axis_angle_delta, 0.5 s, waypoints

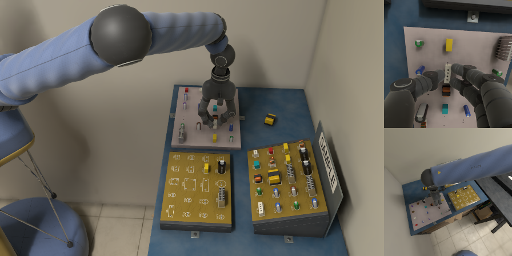R 611 -640 45, -3 3 -100, -63 77 4, 8, tips 0 -17 177, 15 15 178, -15 14 179. Base. Camera -195 -1270 928, 55 50 -67, 68 -73 0

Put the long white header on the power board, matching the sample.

position: -1.1 -0.4 2.1; rotation: 0.52 0.56 0.64 0.8; gripper: 0.0; thumb: 0.0 0.4 -0.1; index: 0.0 -0.3 -0.1; middle: 0.0 -0.3 -0.1
base: 0.0 0.0 0.0
